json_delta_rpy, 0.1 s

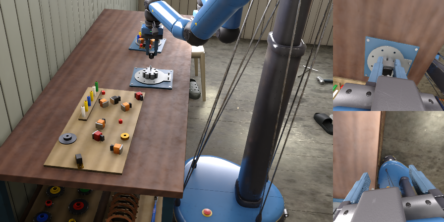R 178 -493 108, 0 0 -100, -94 -33 0, 94. L 405 -221 109, 0 0 -100, -100 -4 0, 27. Base. Camera 247 1275 783, 4 -83 -55, -100 -8 5

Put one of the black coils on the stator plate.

{"left": {"position": {"x": 0.0, "y": -0.6, "z": -7.2}, "grip": 0.00}}
